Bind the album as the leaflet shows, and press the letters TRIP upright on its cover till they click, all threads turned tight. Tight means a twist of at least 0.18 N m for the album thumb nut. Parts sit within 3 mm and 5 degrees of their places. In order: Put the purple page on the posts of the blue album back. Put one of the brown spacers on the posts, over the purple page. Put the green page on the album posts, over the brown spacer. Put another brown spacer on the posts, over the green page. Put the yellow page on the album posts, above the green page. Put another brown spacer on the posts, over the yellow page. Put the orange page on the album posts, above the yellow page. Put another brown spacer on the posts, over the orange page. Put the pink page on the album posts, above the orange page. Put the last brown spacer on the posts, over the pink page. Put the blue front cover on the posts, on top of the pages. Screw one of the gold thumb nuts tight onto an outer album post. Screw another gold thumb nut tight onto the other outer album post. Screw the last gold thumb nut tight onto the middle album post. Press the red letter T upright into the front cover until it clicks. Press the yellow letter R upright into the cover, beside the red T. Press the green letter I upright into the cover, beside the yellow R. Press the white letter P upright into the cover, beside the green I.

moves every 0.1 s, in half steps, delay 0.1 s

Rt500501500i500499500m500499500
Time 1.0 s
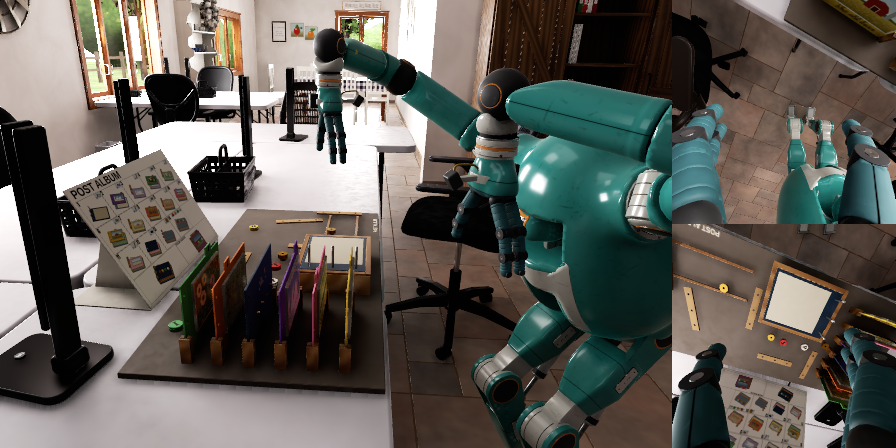C521 R495556522500600500531500405126t500425646i512574647m488574647e543516576 L559572417500600500469500595126t500575645i512426647m488426647e612527365

Rt500509500i500491500m500491500 L505500495
R500498500t500512500i500488500m500488500 L511500488
R500494500t500511500i500489500m500489500 L524500475
Rt500508499i500490499m500490499 L538498459
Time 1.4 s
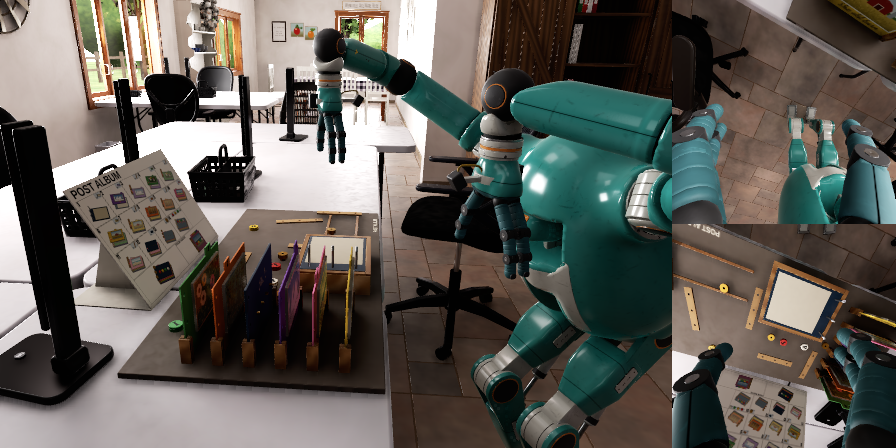C521 R495555522500600500531500405109t500436646i512562647m488562647e543516576 L562572415500600500469500595126t500575645i512426647m488426647e615528364

R502496498t500507500i500489500m500489500 L551498446
Rt500506500i500489500m500489500 L562498436
Rt500506500i500488500m500488500 L569498429
Rt500507500i500489500m500489500 L570496428
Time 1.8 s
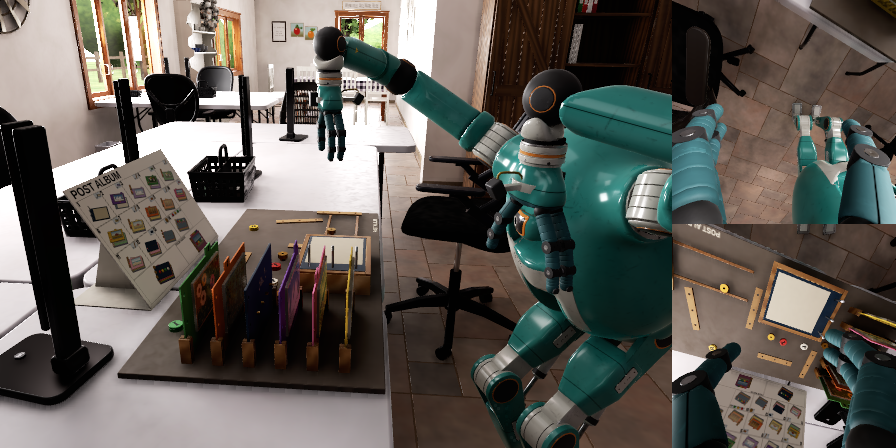C521 R495555522500600500531500405089t500444646i512550647m488550647e543516576 L575572401500600500469500595126t500575645i512426647m488426647e633531358

Rt500507500i500489500m500489500 L570498428
Rt500508500i500488500m500488500 L567498429
Rt500509500i500488500m500488500 L567498429
Rt500509500i500488500m500488500 L570498428
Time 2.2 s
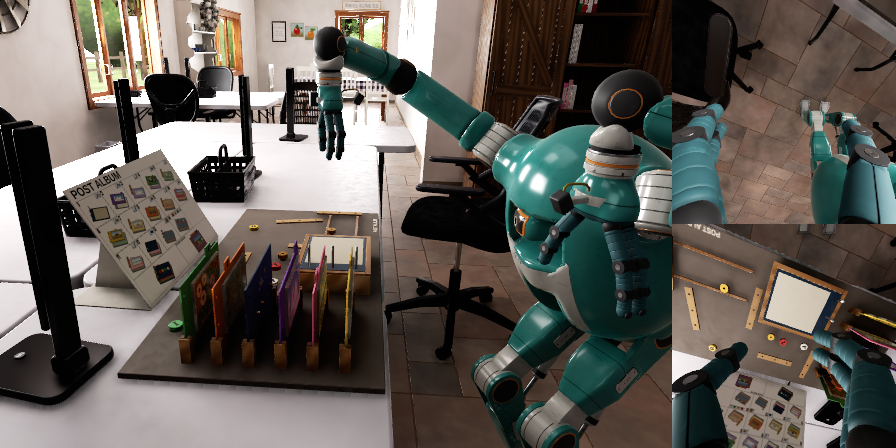C521 R495555522500600500531500405067t500453646i512537647m488537647e543516576 L589571386500600500469500595126t500575645i512426647m488426647e655536357

Rt500509500i500488500m500488500 L564498434e577526511
Rt500509500i500489500m500489500 L555498445
Rt500512500i500494500m500494500 L540498458
Rt500512500i500496500m500496500 L527500471
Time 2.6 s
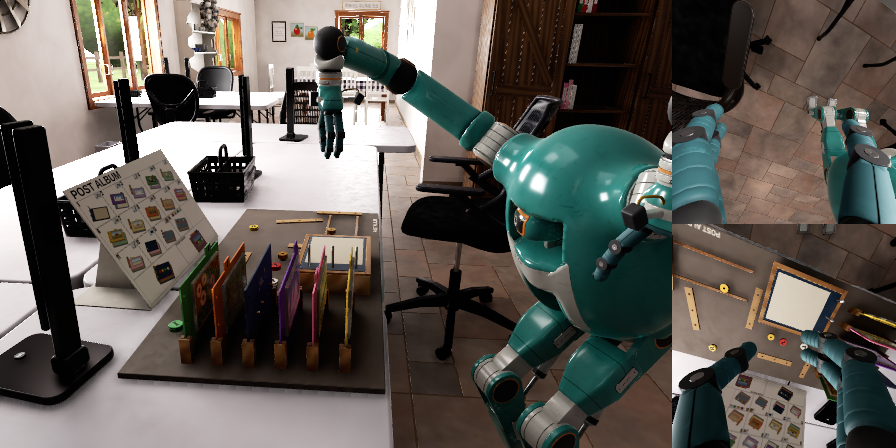C521 R495555522500600500531500405043t500464646i512524647m488524647e543516576 L601571374500600500469500595126t500575645i512426647m488426647e669541360

Rt500512500 L514500485
Rt500504499i500495499m500495499
Rt500514495i500487496m500487496
Rt500505499i500497499m500497499 L500500500
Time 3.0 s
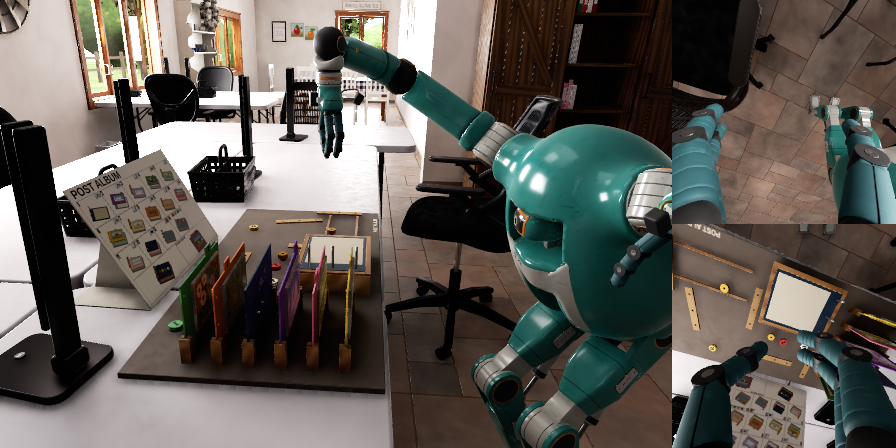C521 R495555522500600500531500405027t500475645i512519646m488519646e543516576 L603571372500600500469500595126t500575645i512426647m488426647e671542361

Rt500502501i500503501m500503501
R500492500e496506501 L500492500e507484506
R500476500e487506501 L500478500e517450516
R502460502500500502500e485498501 L502460500500500502500e521420523
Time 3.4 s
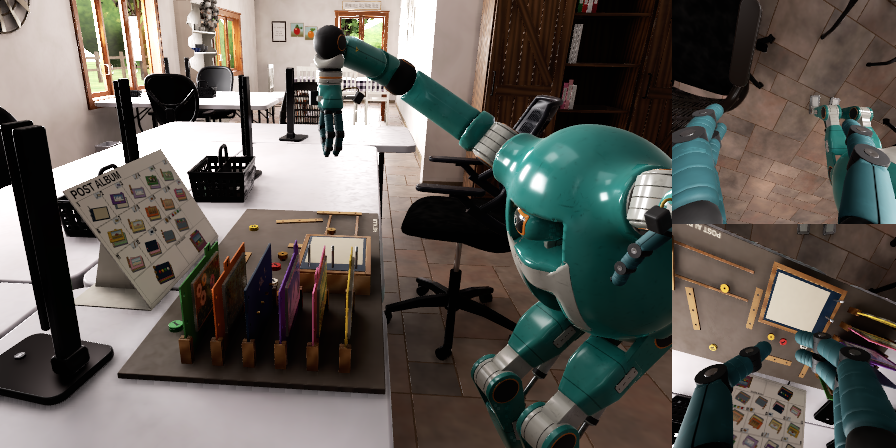C521 R495552522500600500531500405027t500477646i512521647m488521647e542517576 L603569372500600500469500595126t500575645i512426647m488426647e672537362

R502448500e486488497 L502448500e521410525
R502446500i500501500m500501500e487484493 L500446500e515412524
R500454500e490482492 L498454500e512418521
R498466500e491484494 L498464500e510422519
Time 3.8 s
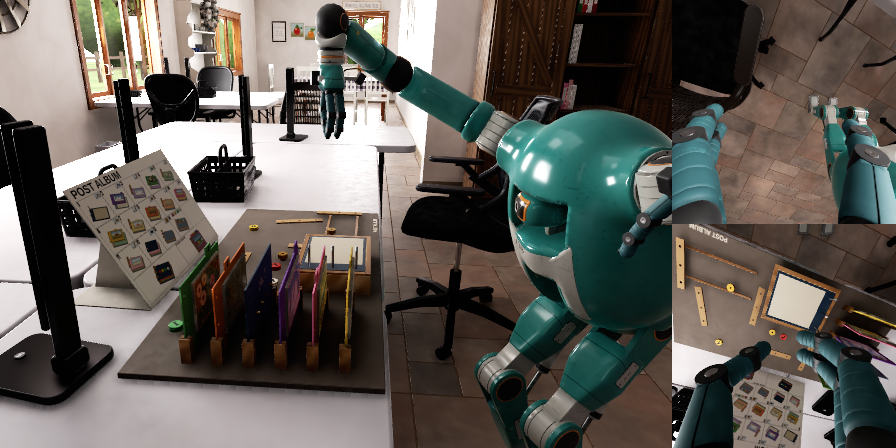C521 R496541522499600500531500405028t500477646i512522647m488522647e539513575 L603558372500600500469500595126t500575645i512426647m488426647e676518367

R496486499500500498500e491492496 L498482500e508430518
R496502499e493504496 L498498500500500498500e505456513
Re495510497 Le500484508
hold
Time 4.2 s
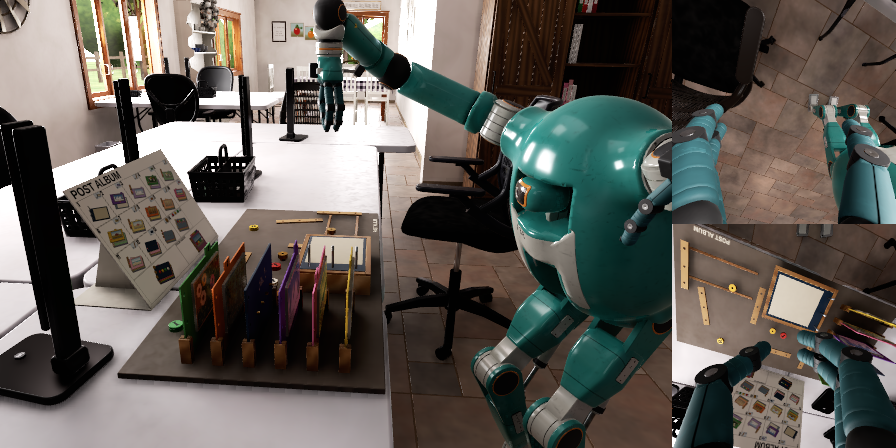C521 R495540522500600500531500405029t500477646i512523647m488523647e538513574 L603556372501600500469500595126t500575645i512426647m488426647e676509370

hold
hold
B501499500
B503494501
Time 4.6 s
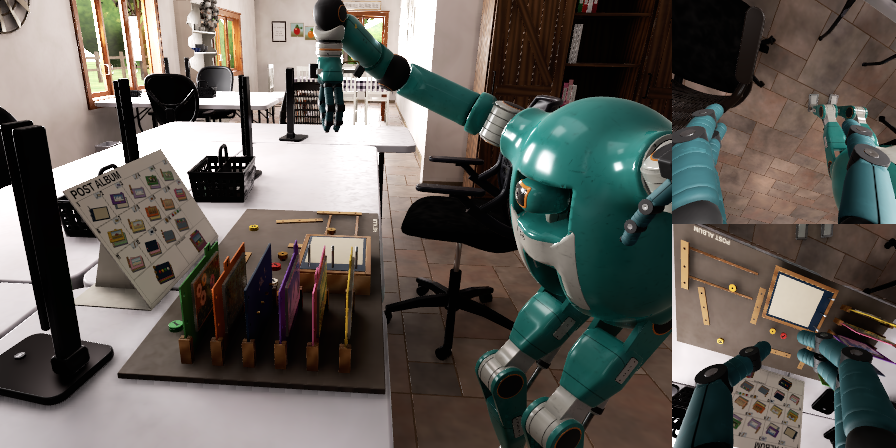C521 R495539522499600500531500405029t500477646i512523647m488523647e537513574 L603556372500600500469500595126t500575645i512426647m488426647e677509370

B506488502
B510481503
R497502503 B513475504
L498498502 B515470505
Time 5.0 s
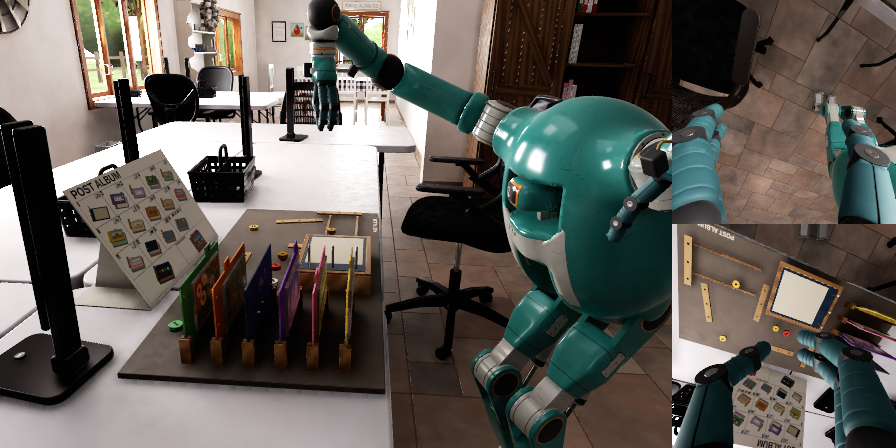C521 R489539526499600500532501405029t500477646i512523647m488523647e531513579 L598556377500600500468500595126t500575645i512426647m488426647e672509376

B517467506
B518466506
B518466506
B517468506
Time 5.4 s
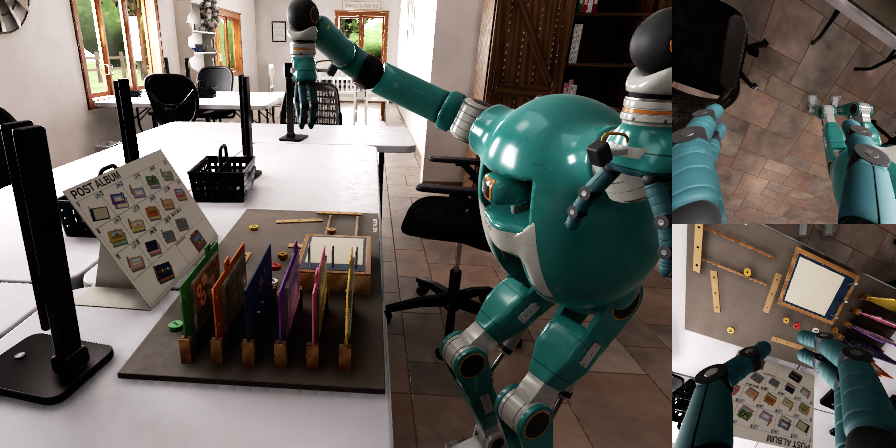C521 R477540535499600500533500406029t500477646i512523647m488523647e518513588 L588555388500600500467500594126t500575645i512426647m488426647e662509388

B516471505
B513475504
B511480504
B507486503
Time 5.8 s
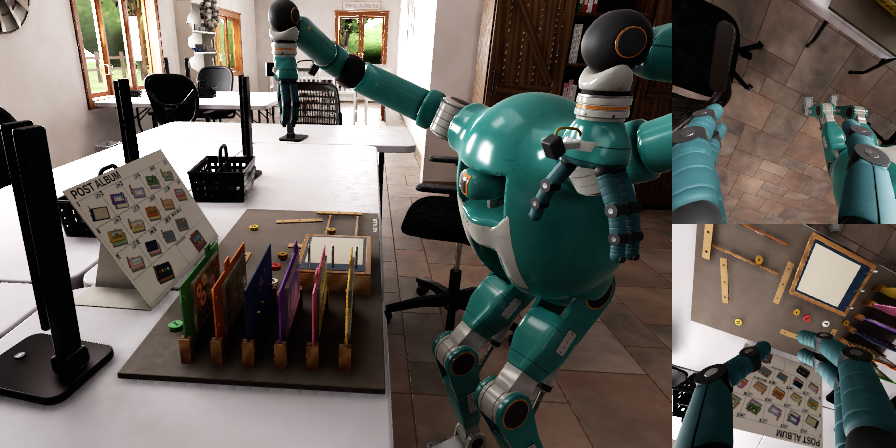C521 R467540542500600500535500406029t500477646i512523647m488523647e507513595 L580555396501600500465500594126t500575645i512426647m488426647e654509397

B504493501
hold
hold
hold
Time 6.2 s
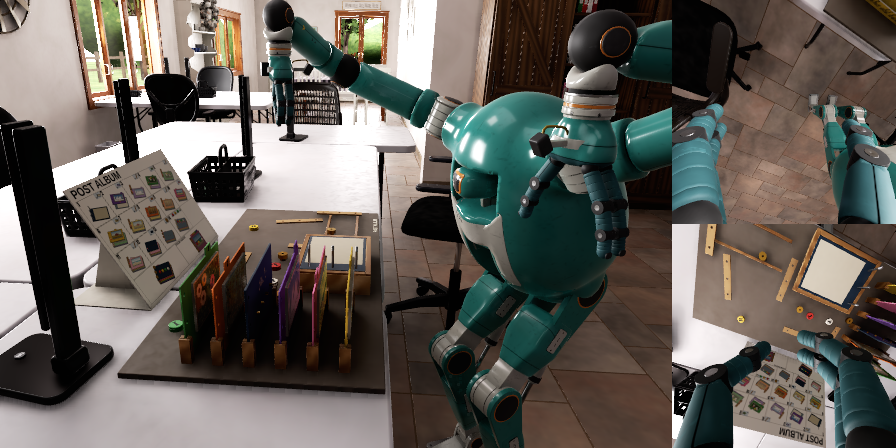C521 R465539542499600500535500406029t500477646i512523647m488523647e506513596 L580556397500600500465500594126t500575645i512426647m488426647e653509398

hold
hold
hold
R500502498500498500500
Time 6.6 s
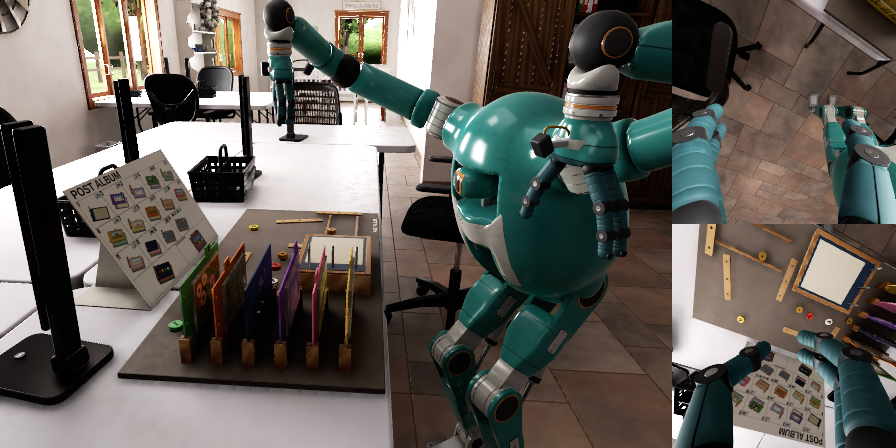C521 R465540542499600500535500406029t500477646i512523647m488523647e506513596 L579555397501600500465500594126t500575645i512426647m488426647e653509398

R499506496498492500500
R497510493498488502500
R496512489498484502500
R495514487498478502500
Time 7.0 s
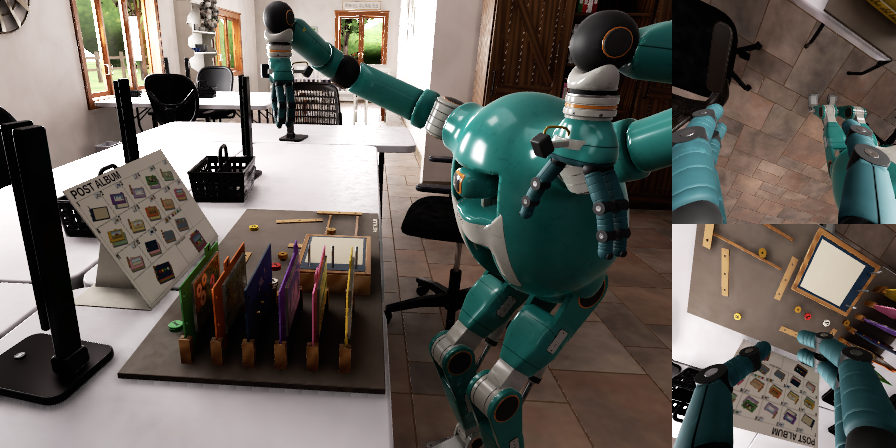C521 R465541541499600499543499410029t500477646i512523647m488523647e505514596 L579555397500600500465500594126t500575645i512426647m488426647e653509398

R494518482495474503500
R494522480495470503500
R494526480495464503500
R493528476493460505500
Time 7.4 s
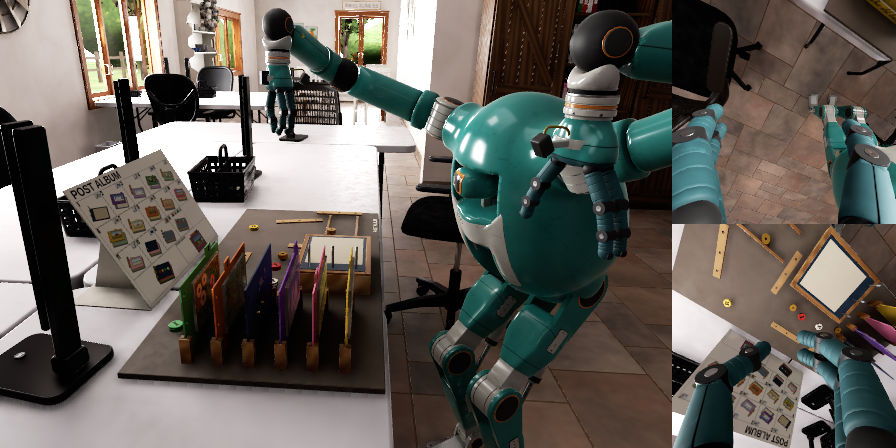C521 R464546537498600495562498422029t500477646i512523647m488523647e504517595 L579555397500600500465500594126t500575645i512426647m488426647e653509398

R494532474492456506500
R494534472492452506500
R497536469492448508500
R497536467492446510500
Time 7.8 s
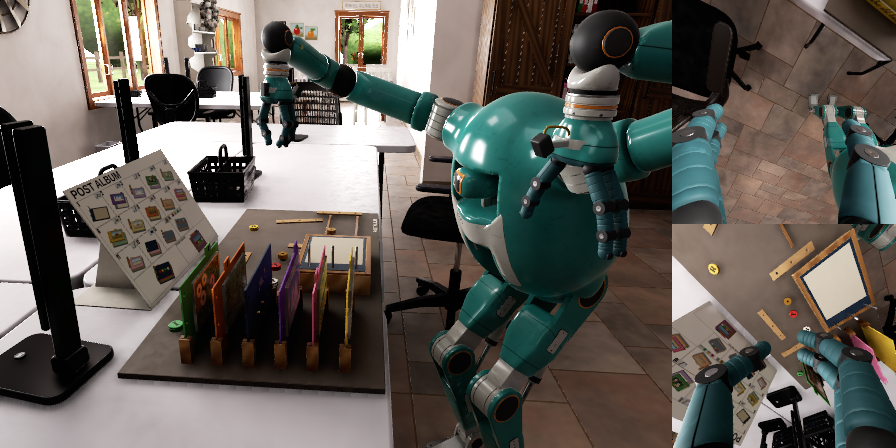C521 R462553530496599489586498449029t500477646i512523647m488523647e502521595 L579555397500600500465500594126t500575645i512426647m488426647e653509398

R498538465492444510500
R498540463489440512500
R498540463489438514500
R500542463488434516500e493540503
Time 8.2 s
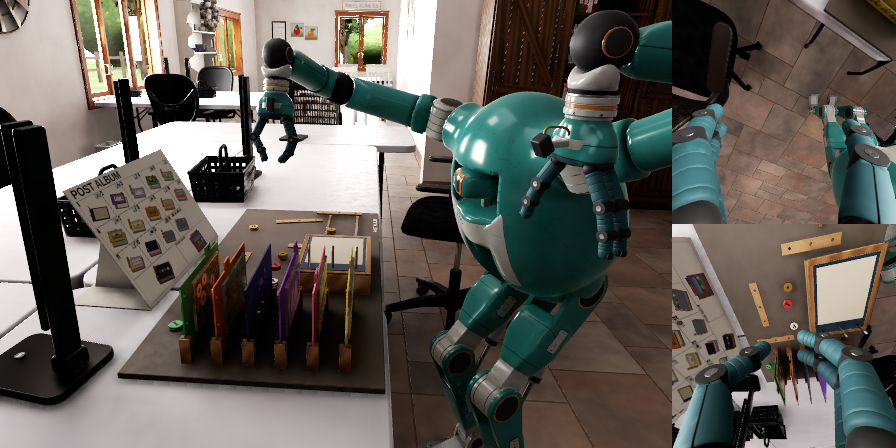C521 R462562522494598479599504490029t500477646i512523647m488523647e501527595 L579555397500600500465500594126t500575645i512426647m488426647e653509398

R503540460488434518500
R507542461487432520500
R507538461485432523500
R509540459484430525500
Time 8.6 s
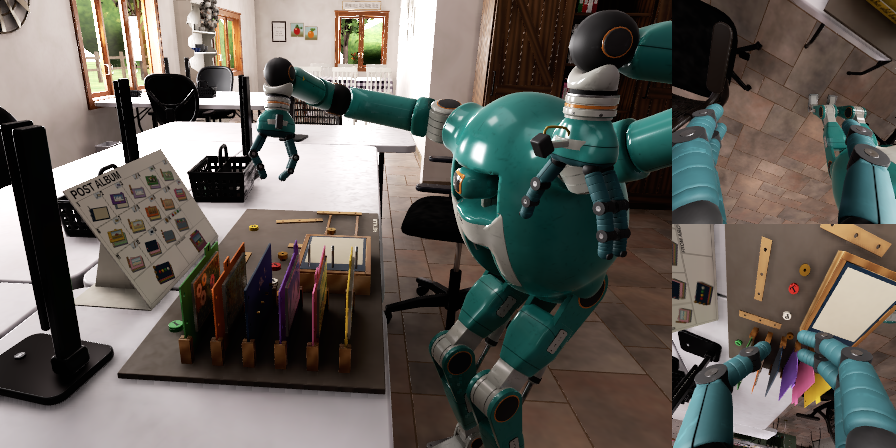C521 R463570513493594467590520539029t500477646i512523647m488523647e500535596 L579555397500600500465500594126t500575645i512426647m488426647e653509398

R511536459486432528500
R513534462485432529500
R515532462482434533500e502544511
R516530465482434535500e502546509
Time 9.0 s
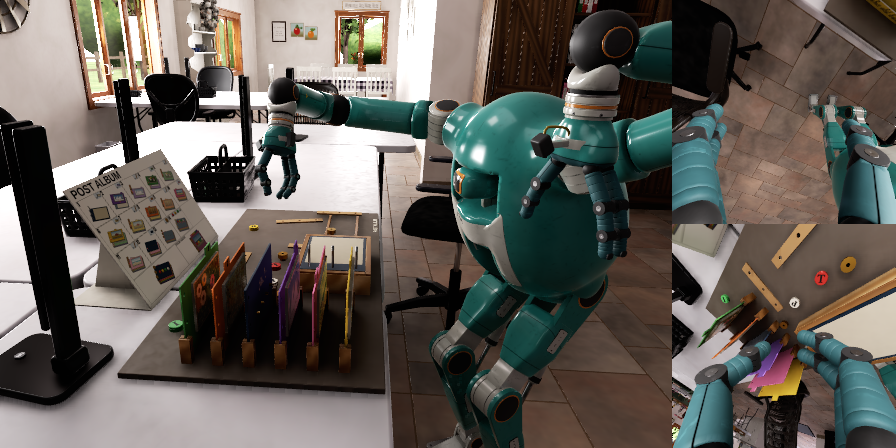C521 R465578504494588454554542573029t500477646i512523647m488523647e500544597 L579555397500600500465500594126t500575645i512426647m488426647e653509398

R518528465481436537500e504542509
R518524467481438539500e505542507
R517522469483442541500
R519518469482444543500
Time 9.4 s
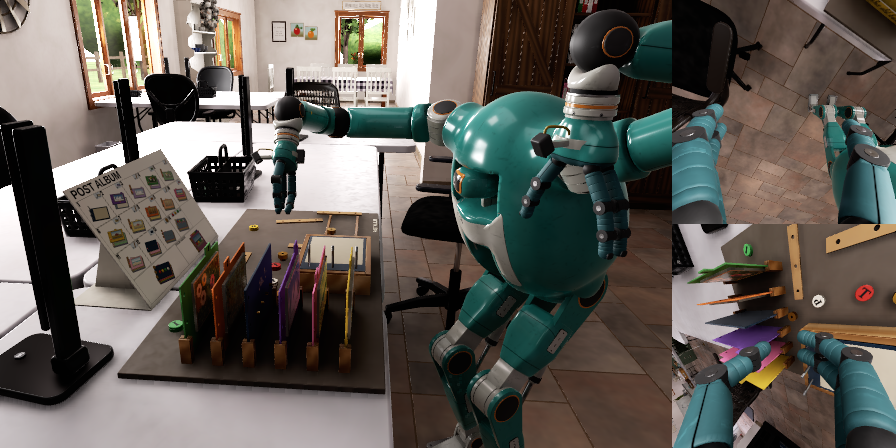C521 R469583497495580440502560580029t500477646i512523647m488523647e500553599 L579556397500600500465500594126t500575645i512426647m488426647e653509398

R519514471480448543500
R520514476480450543500
R519510478482454545500
R517506481482458545500
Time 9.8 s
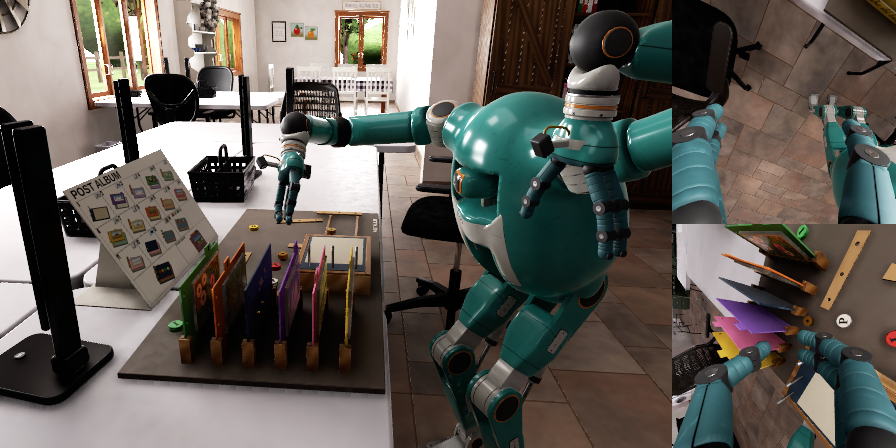C521 R474586491495569428454563563029t500477646i512523647m488523647e502559601 L579555397500600500465500594126t500575645i512426647m488426647e653509398

R516504483482462545500e512538511
R518504486484466544500e512538509
R517502487484468542500
R515498489484472542500
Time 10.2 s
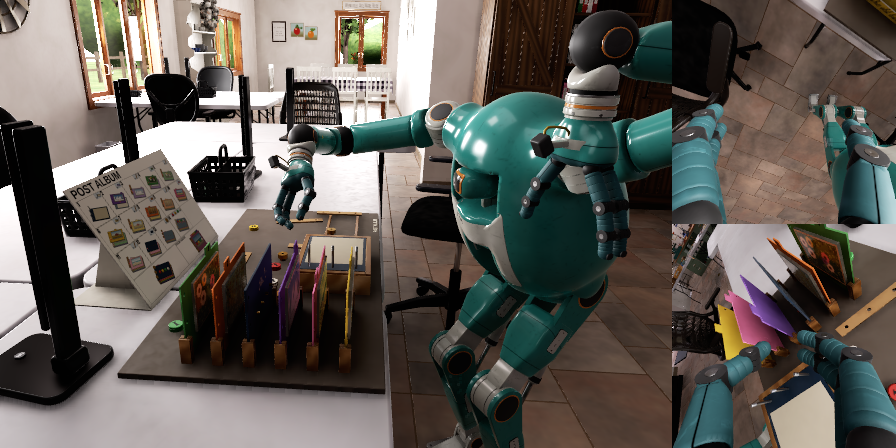C521 R477586487495558419422548539029t500477646i512523647m488523647e505567603 L579555397500600500465500594126t500575645i512426647m488426647e653509398

R514498491485476540500
R512496492485478538500
R510496494488480534500
R509496496489484530500
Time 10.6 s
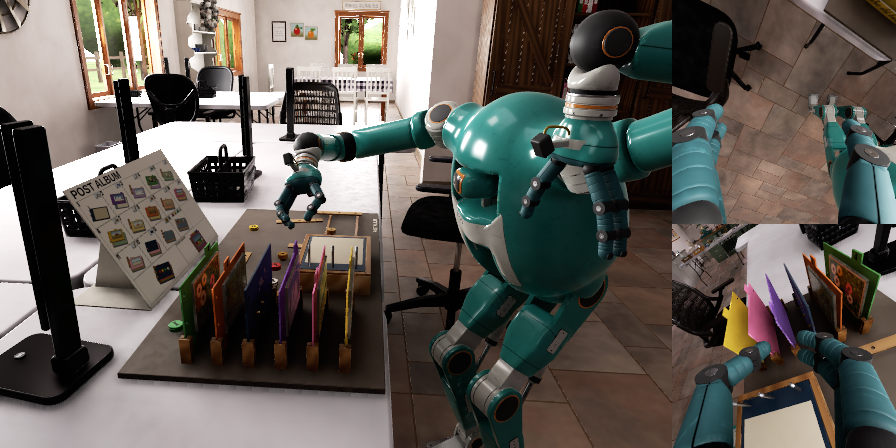C521 R480585485495548413406527520029t500477646i512523647m488523647e507571605 L579555397500600500465500594126t500575645i512426647m488426647e653509398

R509496496490488528500e511522507
R509496498490490526500e511522505
R506496499493490523500
R504496499494492519500
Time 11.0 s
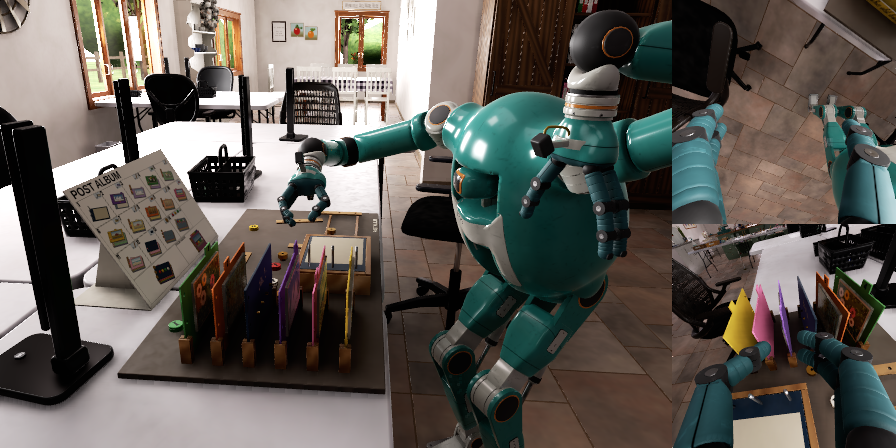C521 R482584485494541409401508511029t500477646i512523647m488523647e509575607 L579555397500600500465500594126t500575645i512426647m488426647e653509398

R504498499495494513500
R504498499496496509500
R502498498496498507500
hold
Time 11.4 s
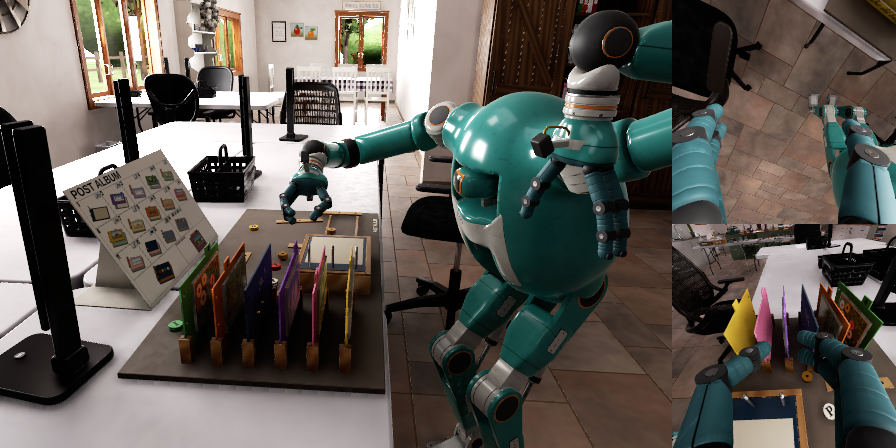C521 R482583484493537407400500507029t500477646i512523647m488523647e510576608 L579555397500600500465500594126t500575645i512426647m488426647e653509398

hold
R499510494
R500520484
R498528471502500500500
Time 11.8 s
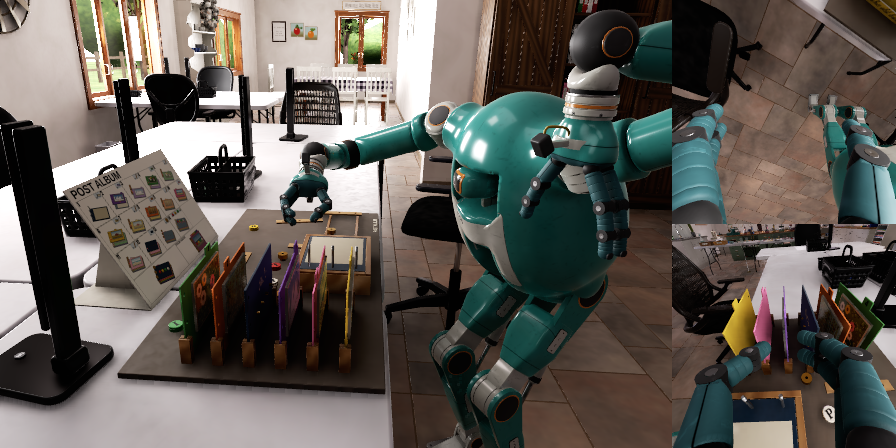C521 R482586483493537407400500507029t500477646i512523647m488523647e510577606 L579555397500600500465500594126t500575645i512426647m488426647e653509398

R496534462
R497534460
R498526465
R499518475
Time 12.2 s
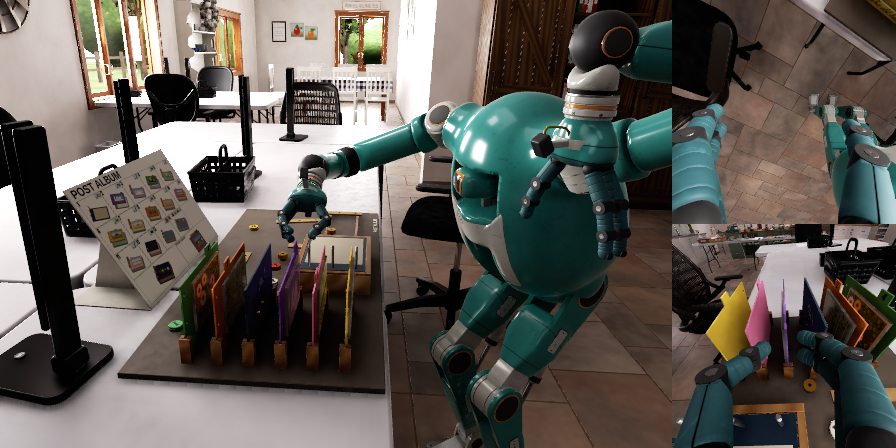C521 R482592475493538408400500507029t500477646i512523647m488523647e509582599 L579555397501600500465500594126t500575645i512426647m488426647e653509398

R499510485
hold
hold
hold
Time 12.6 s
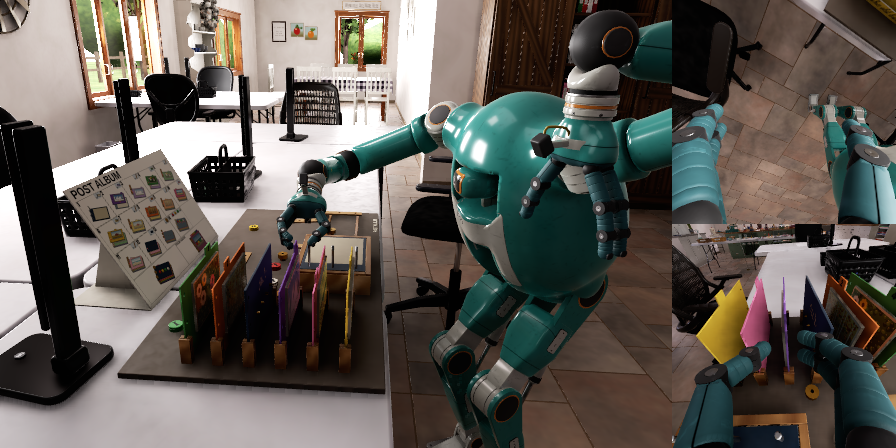C521 R482593473493538408400500507029t500477646i512523647m488523647e508583597 L579555397500600500465500594126t500575645i512426647m488426647e653509398

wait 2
R498502498t500502500i500499500m500499500
R499502494t500510497i500492498m500492498
R499504487t500504500i500496500m500496500
R498506483t500509497i500493498m500493498
R496508481t500518492i500485495m500485495
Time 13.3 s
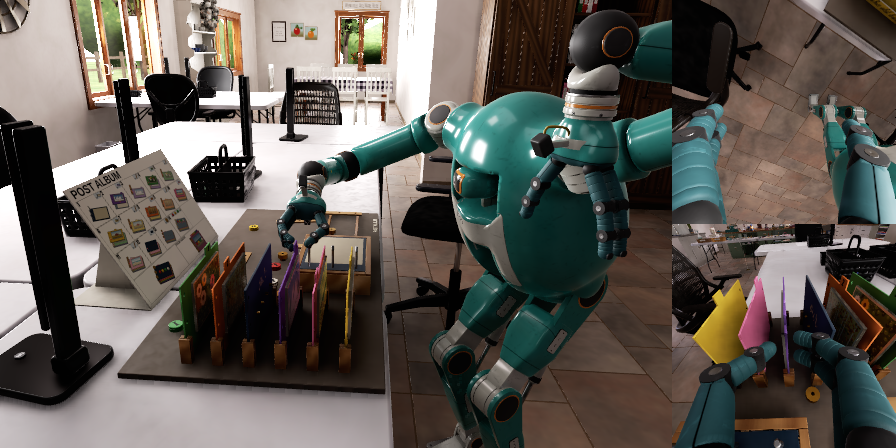C521 R481594470493538408400500507017t500483645i512518646m488518646e508583594 L579555397500600500465500594126t500575645i512426647m488426647e653509398

R497510477500500502500t500503499i500497499m500497499
R499512475t500493503i500503502m500503502
R499510475i500508503
R499508479
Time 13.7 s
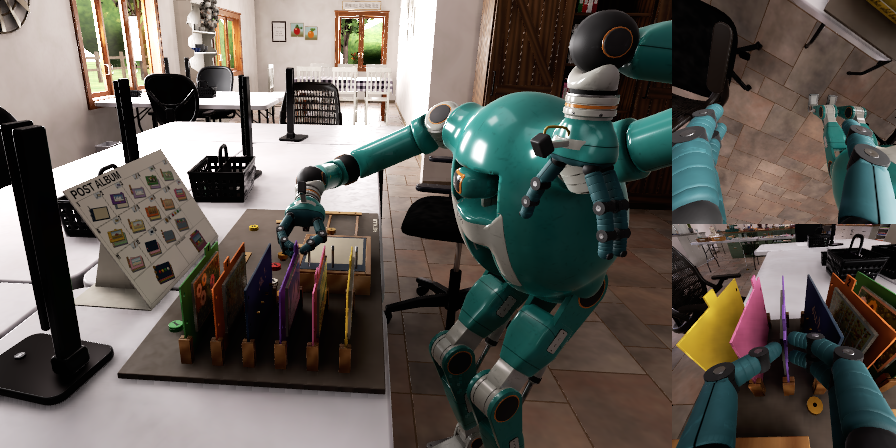C521 R481597465493538408400499507014t500484645i512515646m488515646e508585589 L579555397500600500465500594126t500575645i512426647m488426647e653509398

R498506483
R499504487m500501500
R499502494
R498502498
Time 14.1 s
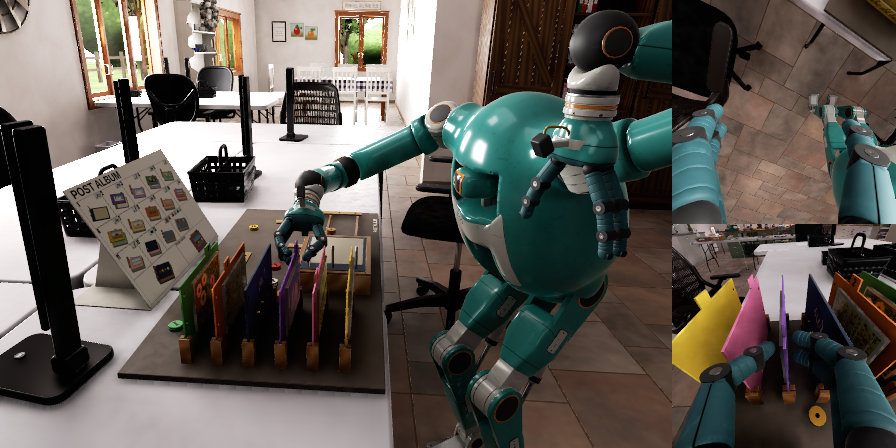C521 R481598463493538408400499507019t500481646i512517646m488517647e507586587 L579555397500600500465500594126t500575645i512426647m488426647e653509398

hold
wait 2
Rt500505500i500496500m500495500
hold
Rt500505500i500496500m500495500
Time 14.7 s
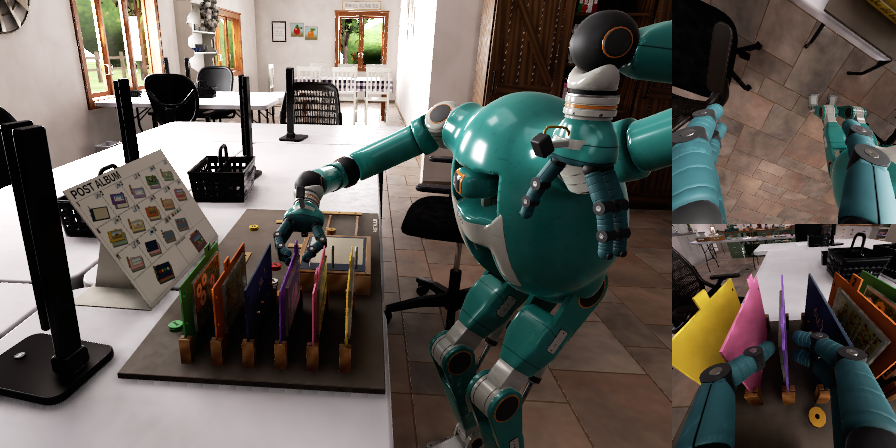C521 R480598462493538408400499507015t500483646i512516646m488516647e507586587 L579555397500600500465500594126t500575645i512426647m488426647e653509398

Rt500505500i500495500m500495500
Rt500505500m500495500
Rt500505500i500496500m500495500
Rt500500499i500495500m500499500
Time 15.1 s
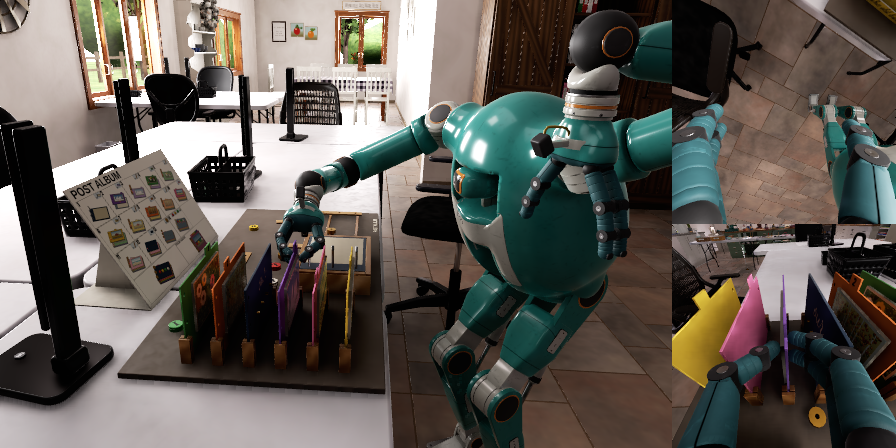C521 R480598462493538408400499507006t500488646i512511647m488511647e507586587 L579555397500600500465500594126t500575645i512426647m488426647e653509398

Rt500507497i500496498m500494497
Rt500519490i500487494m500485493
Rt500531481i500479488m500477487
R500496500t500533479i500476487m500474486
R500486500
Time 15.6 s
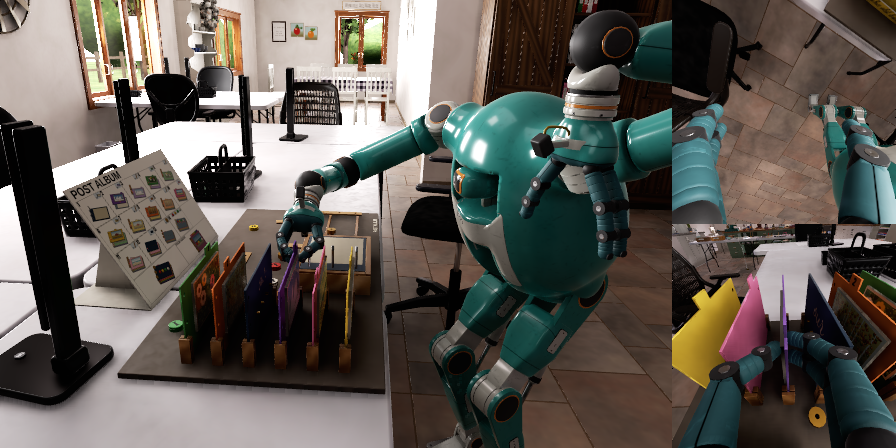C521 R480598462493538408400499507002t500490645i512509646m488509646e507586587 L579555397500600500465500594126t500575645i512426647m488426647e653509398

R500472500t500531480
R502456500
R501440506
R501430515
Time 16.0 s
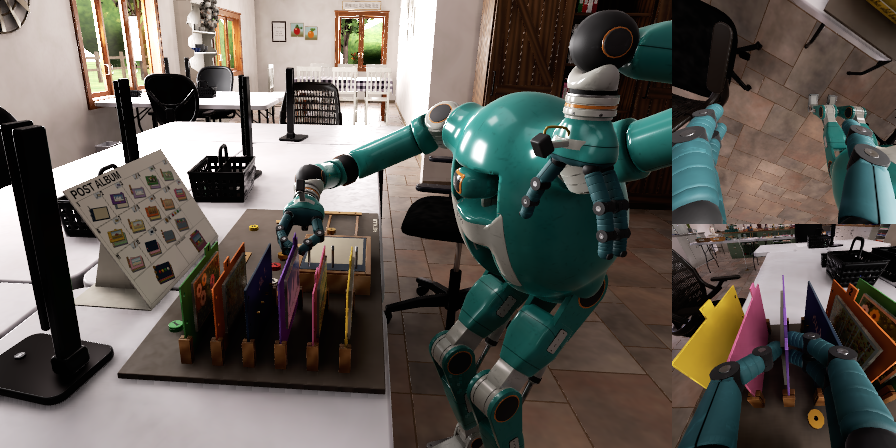C521 R480591462493538408400499507001t500491645i512509646m488509646e505582587 L579555397500600500465500594126t500575645i512426647m488426647e653509398

R504428528
R502426546
R502432562
R506440575498500498500
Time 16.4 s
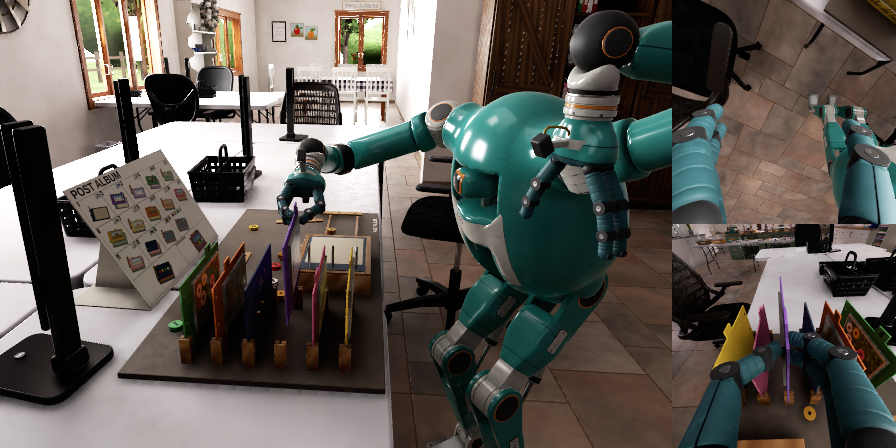C521 R481575470493538408400499508001t500491645i512509646m488509646e504573595 L579555397500600500465500594126t500575645i512426647m488426647e653509398

R507454586499500496500
R506468594499500494500
R505480595498500491500
R507488596496500489500
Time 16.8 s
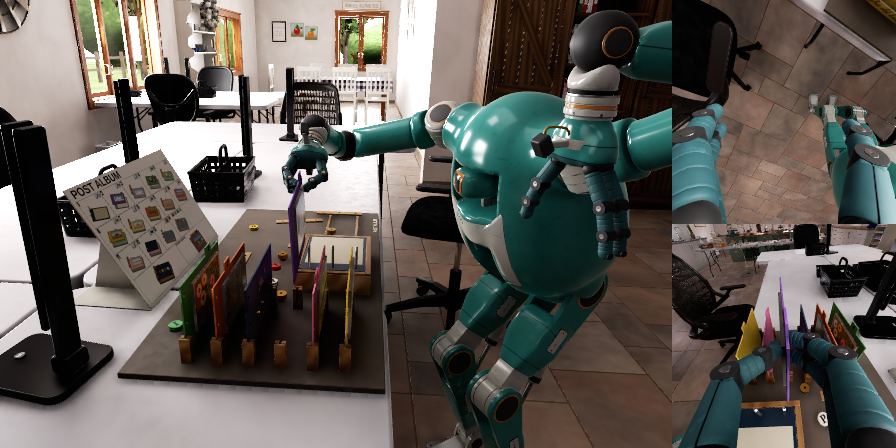C521 R482566489493538408400502508001t500491645i512509646m488509646e510568612 L579555397500600500465500594126t500575645i512426647m488426647e653509398

R506496590496500483500
R505502577494502472500
R504510562495504460500
R503518550493506447500
